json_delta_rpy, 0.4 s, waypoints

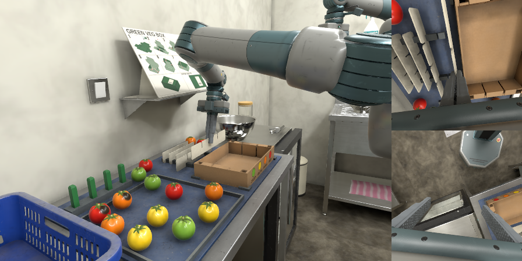R 491 -256 380, 0 0 -100, 0 100 0, 128. L 677 217 109, -15 25 -96, -86 -51 0, 2. Base. Camera -190 709 405, 87 -43 -24, -46 -89 -5

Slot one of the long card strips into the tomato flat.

{"right": {"position": {"x": -0.5, "y": -0.2, "z": 0.2}, "rotation": {"roll": -0.1, "pitch": -0.1, "yaw": 0.0}}, "left": {"position": {"x": -127.0, "y": -73.7, "z": 12.7}, "rotation": {"roll": 0.0, "pitch": 0.5, "yaw": 0.1}, "grip": 0.01}, "base": {"forward": 0.1, "left": -0.1, "turn_left": 0.0}}
